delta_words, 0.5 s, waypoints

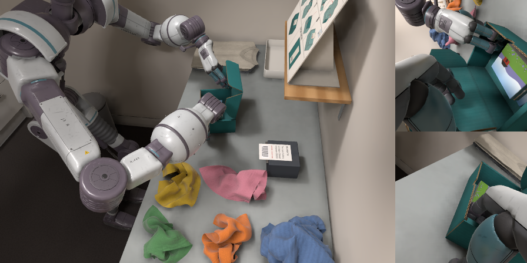R -20 904 889, 0 100 -3, 3 3 100, 44, tips 21 26 153, 30 91 155, 5 90 155. L 68 773 1083, 65 76 2, -4 0 100, 64, tips 22 -15 153, 30 -99 154, 6 -100 155. Base. Camera 1728, -5 71 70, 100 7 0

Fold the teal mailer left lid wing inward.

R left 1 down 13 near 1 tipnear 2 open 6t500500500i501511502m500500501 L right 18 down 7 near 51 tipnear 2 cw 7 tipleft 6 close 5t500495500m500501501 B500500500
